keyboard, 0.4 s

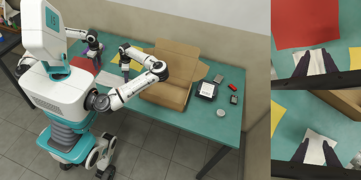R -55 965 890, 0 100 0, -2 0 -100, 46. L -264 954 999, 0 100 0, 39 0 92, 39. Base. Camera 1018, 0 77 63, 100 -1 0

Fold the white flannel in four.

R> a3 f1 s3 q15 x3 L> a16 r13 w22
